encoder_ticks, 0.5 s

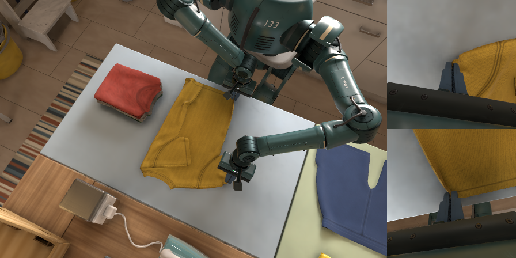R joints 118 -8 -113 113 -70 58 92, 259 75 16, 0 -2 -100, 28 -96 2, 2. L joints 111 45 -124 97 -91 63 -114, 538 261 25, 26 5 -97, 27 -96 2, 2. Torso joints 331. Base. Camera 780 275 978, -30 -23 -93, -65 76 2
3390,1962,767,3329,1247,2707,3100,2,3316,2563,642,3149,1018,2763,752,2,331,0,0,2048

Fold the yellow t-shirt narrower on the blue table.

3384,2026,776,3369,1228,2660,3090,0,3366,2521,664,3146,1032,2842,778,0,331,0,0,2048
